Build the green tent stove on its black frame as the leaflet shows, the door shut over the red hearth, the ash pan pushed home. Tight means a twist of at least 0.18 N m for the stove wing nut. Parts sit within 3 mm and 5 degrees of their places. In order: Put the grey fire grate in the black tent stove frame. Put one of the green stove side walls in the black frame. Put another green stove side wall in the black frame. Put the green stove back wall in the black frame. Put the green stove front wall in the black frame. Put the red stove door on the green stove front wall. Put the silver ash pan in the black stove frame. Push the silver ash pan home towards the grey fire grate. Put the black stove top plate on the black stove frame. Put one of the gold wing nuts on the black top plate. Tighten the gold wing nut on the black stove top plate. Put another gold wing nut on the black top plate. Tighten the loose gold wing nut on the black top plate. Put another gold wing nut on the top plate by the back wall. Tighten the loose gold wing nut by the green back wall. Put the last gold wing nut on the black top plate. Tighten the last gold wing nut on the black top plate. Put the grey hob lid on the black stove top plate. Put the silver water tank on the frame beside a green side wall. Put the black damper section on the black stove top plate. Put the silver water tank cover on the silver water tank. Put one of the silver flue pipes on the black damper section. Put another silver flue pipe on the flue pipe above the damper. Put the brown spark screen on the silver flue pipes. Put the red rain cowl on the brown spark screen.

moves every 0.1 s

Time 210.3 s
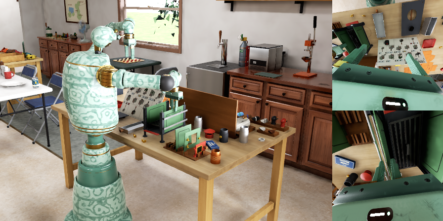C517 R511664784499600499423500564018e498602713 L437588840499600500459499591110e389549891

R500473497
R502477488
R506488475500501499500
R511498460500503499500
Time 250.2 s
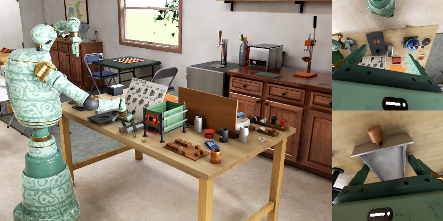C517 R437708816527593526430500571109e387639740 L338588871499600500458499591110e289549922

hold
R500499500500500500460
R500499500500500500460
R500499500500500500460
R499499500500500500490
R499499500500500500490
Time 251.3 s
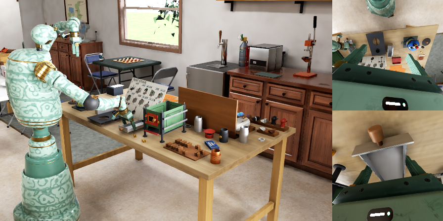C517 R437704816527593526430500572089e388637738 L338588871499600500458499591110e289549922

R491481477
R487487463500499500500
R484492452500498500500
R481493445500498500500
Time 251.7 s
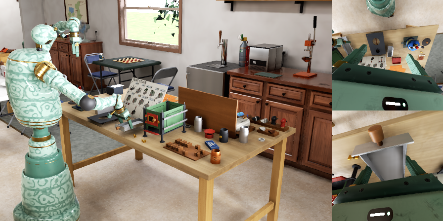C517 R432699802527593527429500571089e386633722 L338588871499600500458499591110e289549922

R480492443500498501500
R481491442500498501500
R486491440500498500500
R492492440500498500500
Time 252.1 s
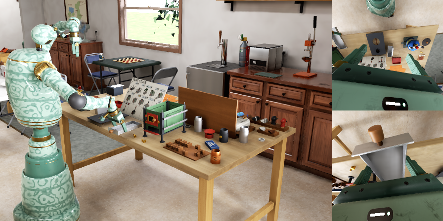C517 R424695777526593528427500568089e377623701 L338588871499600500458499591110e289549922

R502491441500498500500
R515491444500498501500
R528491449500498501500
R538492458
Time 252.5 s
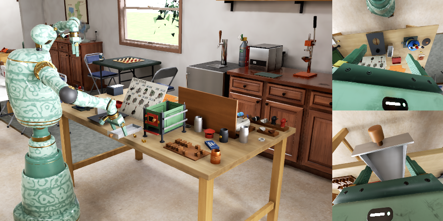C517 R430692754524593529425499566089e370612690 L338588871499600500458499591110e289549922

R542495467500499499500
R540500475
R534503483499499499500
R525505490
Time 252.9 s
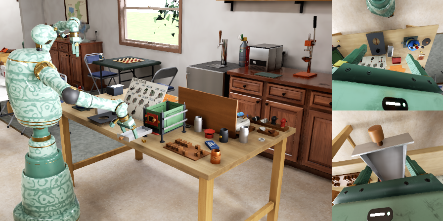C517 R446692742523593529424499565089e373615694 L338588871499600500458499591110e289549922

R514504496
R506501499
hold
hold
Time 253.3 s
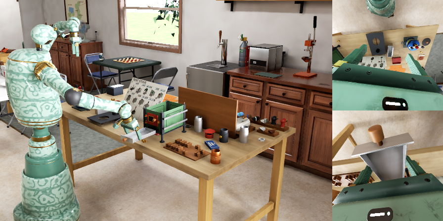C517 R450693741524593528424500565089e375617696 L338588871499600500458499591110e289549922

hold
hold
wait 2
R499500502501501499500e502497500
R499500505
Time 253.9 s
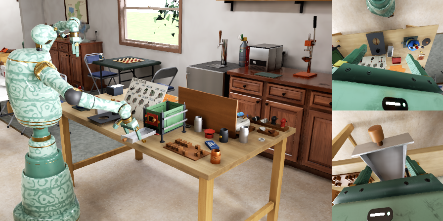C517 R450694742525593529424500565089e375616696 L338588871499600500458499591110e289549922

R499500506501502500500
R498500507500502500500
R499500509500504500500
R501500512501505499500
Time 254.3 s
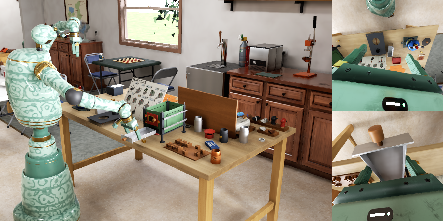C517 R450694745526593528427500569089e376616697 L338588871499600500458499591110e289549922

R502500512501505500500
R503500511500503500500
R505499510
R505499509
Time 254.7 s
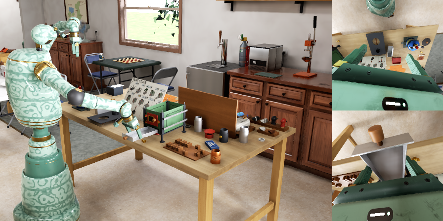C517 R452694750527593527430500571089e378618700 L338588871499600500458499591110e289549922

R506499506
R506499504
R505499503
R503498502
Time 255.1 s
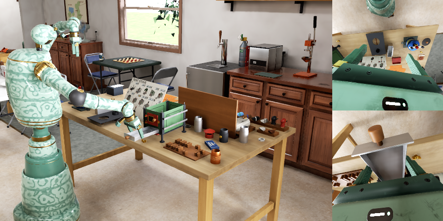C517 R454695752527593527430500571089e379619702 L338588871499600500458499591110e289549922

R502498503
R502499504
R500499504
R498499503
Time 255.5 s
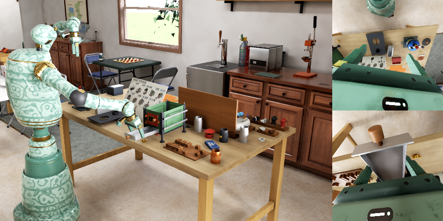C517 R455694753527592527430500571089e380620703 L338588871499600500458499591110e289549922

R497499502
R498499502
R500499503
R503499503500498500500
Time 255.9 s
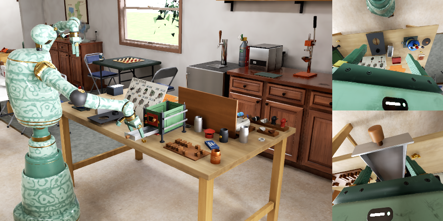C517 R455694754527593526430500572089e380620703 L338588871499600500458499591110e289549922

R507499502500495500500
R510498501501494500500
R512498502500493500500
R512498502500494499500
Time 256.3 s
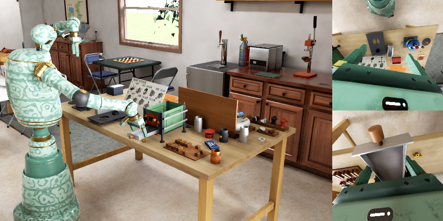C517 R459694754524593529424500565089e383622707 L338588871499600500458499591110e289549922

R507499502
hold
hold
hold
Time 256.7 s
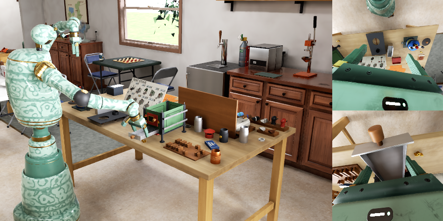C517 R461694755525592529423500564089e384622709 L338588871499600500458499591110e289549922

R504499505
R510499511
R515498518
R517498522
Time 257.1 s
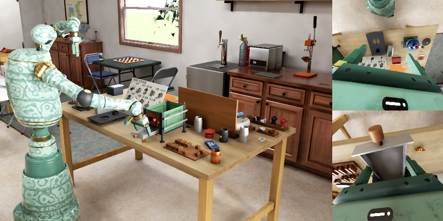C517 R465694760524592529423500564089e387624715 L338588871499600500458499591110e289549922

R517498521
R514499517
R510500512
R507500509
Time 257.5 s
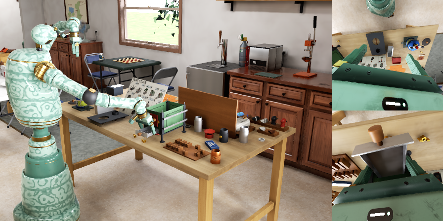C517 R471695767524592529423500564089e391625726 L338588871499600500458499591110e289549922

R503500504
hold
hold
R499500500500500500521
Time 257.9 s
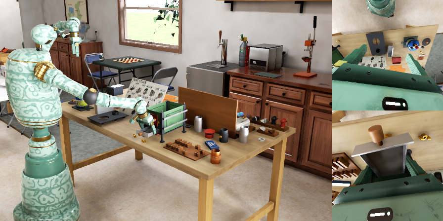C517 R471695767525592529423500564094e392625727 L338588871499600500458499591110e289549922

hold
hold
hold
R500499499
R499495498
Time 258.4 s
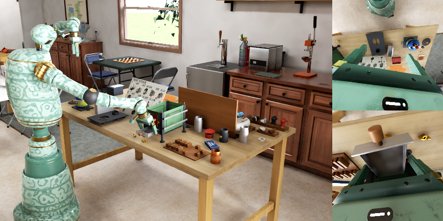C517 R471695767525592529423500564110e392625727 L338588871499600500458499591110e289549922

R497489497
R495483495
R494480493
R495482494
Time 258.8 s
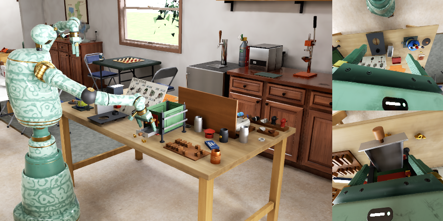C517 R470688765525592529423500564110e390623722 L338588871499600500458499591110e289549922

R496487496
R498493498
R499497499
hold
hold
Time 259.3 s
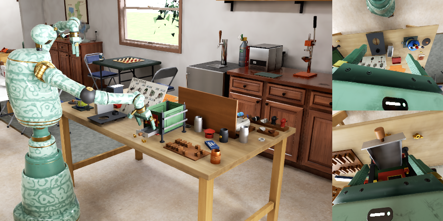C517 R469685764525592529423500564110e390621719 L338588871499600500458499591110e289549922

R495500494500500500460
R489500488501500500460
R484500482501500499460
R481500478501500499460e485492470
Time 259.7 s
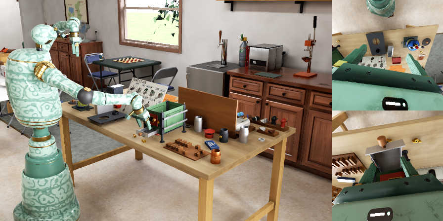C517 R465685760525592530423500564056e387620713 L338588871499600500458499591110e289549922

R480500476502500499460e484490470
R480501477502500499477
R481502478502500499500
R482504479
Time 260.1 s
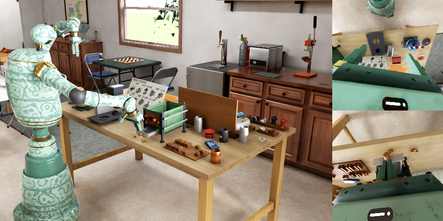C517 R457686750527591532424500565003e379617701 L338588871499600500458499591110e289549922

R488509485
R494515493
R500517500
R504513505
